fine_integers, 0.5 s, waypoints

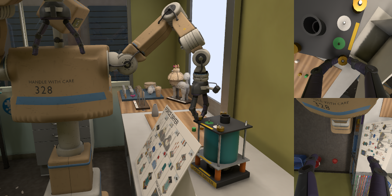R 281 46 524, 0 0 -100, 0 100 0, 126, tips 0 -74 146, 0 74 147. L 234 553 243, 0 0 -100, 54 -84 0, 18, tips 0 17 145, 0 -17 146. Base. Camera 1141 190 576, -95 16 -26, 17 99 -2
28140,4619,52355,-11,31400,-44,12610,0,-7440,14612,0,7364,14674,23357,55338,24318,30131,8853,-1,1765,0,1694,14502,0,-1731,14592,0,0,0

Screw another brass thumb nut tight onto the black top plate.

28115,4581,52410,0,31427,-15,12610,0,-7436,14613,0,7360,14675,23263,55290,24465,31336,-2270,-10,2683,0,2243,14561,0,-2329,14662,65,26,0
